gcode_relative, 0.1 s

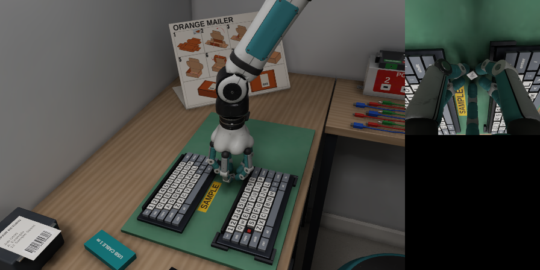R 574 261 30, -1 0 -100, -66 76 1, 26, tips 0 -22 146, 21 -6 146, 11 16 146, -13 18 147, -21 -7 146. Camera 269 909 625, 43 -71 -55, -87 -49 -4

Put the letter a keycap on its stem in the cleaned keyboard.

G91 G1 X0.3 Y0.0 Z-0.2 A0.0 B0.0 C0.0 S27.6
